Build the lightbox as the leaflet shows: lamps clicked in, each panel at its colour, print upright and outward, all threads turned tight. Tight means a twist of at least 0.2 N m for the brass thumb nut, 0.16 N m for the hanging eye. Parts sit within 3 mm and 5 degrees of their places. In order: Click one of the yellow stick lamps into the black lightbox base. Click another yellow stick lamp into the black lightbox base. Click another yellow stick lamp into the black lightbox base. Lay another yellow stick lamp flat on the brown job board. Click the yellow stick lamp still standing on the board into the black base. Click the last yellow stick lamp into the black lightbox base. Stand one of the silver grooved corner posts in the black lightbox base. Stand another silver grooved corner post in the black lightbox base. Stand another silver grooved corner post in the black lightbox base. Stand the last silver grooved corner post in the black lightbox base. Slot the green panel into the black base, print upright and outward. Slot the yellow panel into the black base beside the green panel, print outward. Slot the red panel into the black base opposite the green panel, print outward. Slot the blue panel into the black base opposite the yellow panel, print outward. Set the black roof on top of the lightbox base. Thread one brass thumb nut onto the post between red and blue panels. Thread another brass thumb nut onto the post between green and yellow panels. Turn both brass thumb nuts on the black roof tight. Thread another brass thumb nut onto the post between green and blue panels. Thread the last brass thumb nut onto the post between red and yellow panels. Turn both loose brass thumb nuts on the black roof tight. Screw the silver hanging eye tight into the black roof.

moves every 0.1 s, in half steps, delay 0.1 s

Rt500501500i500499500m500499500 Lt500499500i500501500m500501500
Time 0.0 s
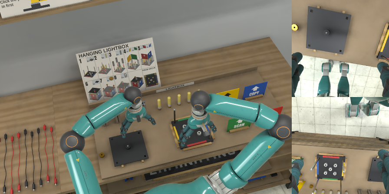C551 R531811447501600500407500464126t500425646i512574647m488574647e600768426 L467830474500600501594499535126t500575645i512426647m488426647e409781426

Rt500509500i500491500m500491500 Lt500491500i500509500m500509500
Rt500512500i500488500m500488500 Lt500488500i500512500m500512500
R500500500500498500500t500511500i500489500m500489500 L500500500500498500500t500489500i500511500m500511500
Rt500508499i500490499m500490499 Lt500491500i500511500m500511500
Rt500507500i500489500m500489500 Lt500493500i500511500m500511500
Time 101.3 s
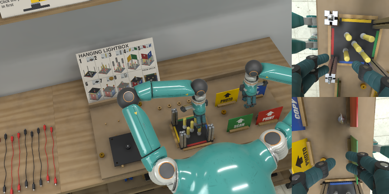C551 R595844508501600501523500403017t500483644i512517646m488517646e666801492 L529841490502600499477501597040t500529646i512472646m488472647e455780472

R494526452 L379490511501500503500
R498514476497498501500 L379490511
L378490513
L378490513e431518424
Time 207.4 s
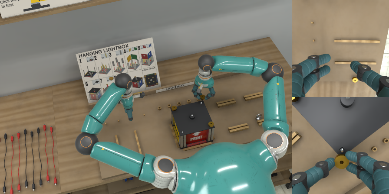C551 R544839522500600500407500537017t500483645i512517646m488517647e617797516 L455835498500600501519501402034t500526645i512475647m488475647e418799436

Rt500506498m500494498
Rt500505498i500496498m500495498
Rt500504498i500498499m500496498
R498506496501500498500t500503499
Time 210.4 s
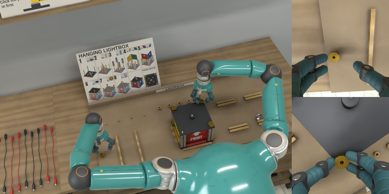C551 R543845520500600501407500537017t500483646i512517646m488517646e617800517 L418868471500600501598500517044t500531645i512470647m488470647e418797396

L496504495500494500500
Rt500503499m500497499
Ri500498499
hold
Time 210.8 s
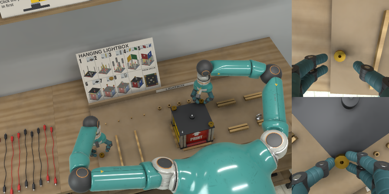C551 R543845520500600501407500537017t500483646i512517646m488517646e617800517 L417869470500600501597500523044t500531645i512470647m488470647e418796395

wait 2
Rt500504498i500496499m500495498 L502500501
Rt500505498
hold
Rt500506498i500495499m500494499
Rt500507498i500494499
Rm500493498 L500506500t500495500i500505500m500506500
Rm500494498 L501518503
Rt500506498i500496499 L500528504499502502500i500505500
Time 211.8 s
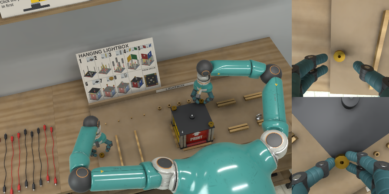C551 R543845520500600501407500537016t500483645i512517646m488517646e617800517 L417870470500600501597500523040t500529645i512472647m488472647e418797396

Rt500505499m500495499 L501530503i500502500
Rt500504499i500497499m500496499 L500528500t500492498i500506498m500506498
L500526500t500498500i500502500m500502500
Rt500503499i500498499m500497499 L499518502t500494499i500505499m500505499
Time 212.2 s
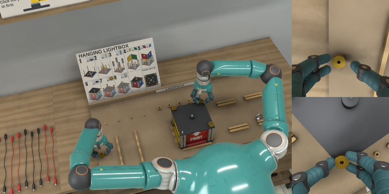C551 R543845520500600501407500537017t500483646i512517646m488517647e617800517 L417877470499600501598501522029t500523645i512477646m488478646e417797398

Rt500502499 Lt500502501i500499501m500498501
L500502500
hold
Rt500504499
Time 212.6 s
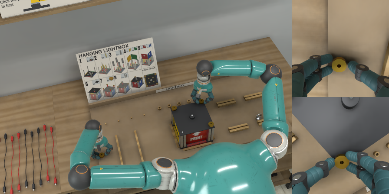C551 R543845520500600501407500537017t500483646i512517646m488517646e617800517 L417878470499600501598501522029t500523645i512477646m488478647e417797398

Rt500505498i500496499m500495498 Lt500496500i500505500m500505500
L500498500500498500500i500505500
Lt500495500i500505500
Lt500498500i500501500m500501500
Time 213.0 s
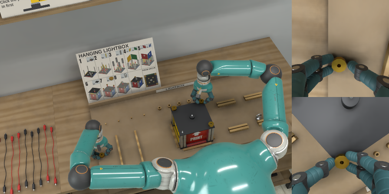C551 R543845520500600501407500537017t500483645i512517646m488517646e617800517 L417878470499600501597501523022t500520645i512481647m488481647e417797398

Rt500506498i500495498m500494498 Lt500495499i500504499m500505499
Lt500489496i500508497m500509497
L500496500t500485494i500512496m500513496
Rt500507498i500495499 L500488500t500488495i500510497m500510496
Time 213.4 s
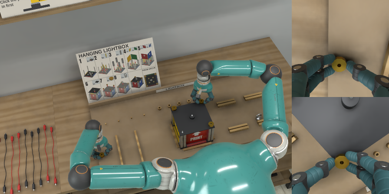C551 R543845520500600501407500537016t500483645i512517645m488517646e617800517 L417878470499600501597501523016t500517644i512484646m488484646e417797398

L515478502500488500500t500490496m500509497
Rm500493498 L544472505500468500500t500491497i500508498m500508498
L571468510500448500500t500492497i500507498m500507498
Rt500506498m500494499 L589466511500432500500
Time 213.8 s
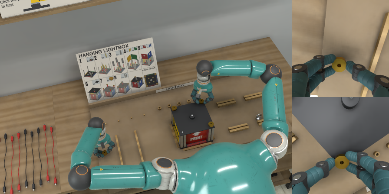C551 R543845520500600501407500537016t500483645i512517646m488517646e617800517 L425872471499600501590500543016t500517645i512484646m488484646e417797398

L599464513500424500500t500493498i500506498m500506498
Rt500505498 L602462512501422498500t500494498
Ri500496499m500495498 L602462512501420498500i500505498m500505498
Rt500504498i500497499 L601464514498422499500t500494498
